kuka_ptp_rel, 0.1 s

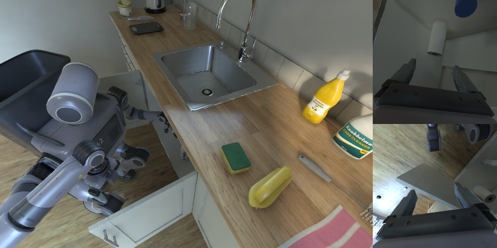R joints 132 45 -93 113 128 -102 72, 319 -189 810, 0 -1 -100, 0 100 -1, 94. L joints -16 24 10 126 27 -52 3, 445 336 506, 84 -9 -53, 8 100 -3, 91. Torso joints 17. Camera 644 -352 1445, -20 63 -75, 94 33 2

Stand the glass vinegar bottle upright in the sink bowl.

R: PTP_REL {A1 -0.04, A2 0.02, A3 -0.03, A4 0.08, A5 -0.04, A6 0.06, A7 0.02}
L: PTP_REL {A1 -0.28, A2 -0.06, A3 2.07, A4 -2.25, A5 0.09, A6 1.52, A7 -0.23}
